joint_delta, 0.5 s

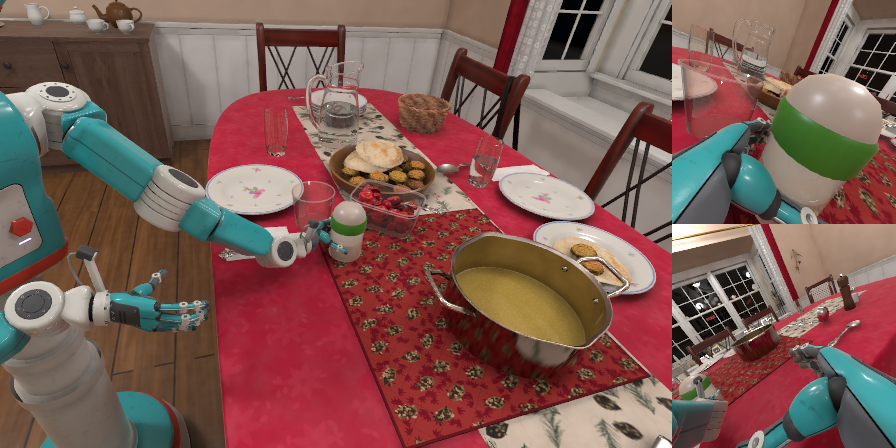R joints 45 30 -69 116 -15 -36 145, 359 75 894, 17 97 -17, 98 -17 0, 63, tips 10 -17 77, 14 78 77, 3 78 78, -8 79 75, -19 77 62. L joints 77 -2 125 48 -55 34 48, 445 413 802, 80 54 -27, 56 -83 0, 63, tips 10 19 75, 14 -80 75, 3 -81 76, -8 -81 74, -19 -78 60. Torso joints 290. Camera 704 -182 1298, -35 73 -58, 88 47 7

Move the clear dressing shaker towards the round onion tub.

Rt500500500i500500500m500500500l500500500 L606340502830302429742500t500500500i500500500m500500500r500501500l500500500
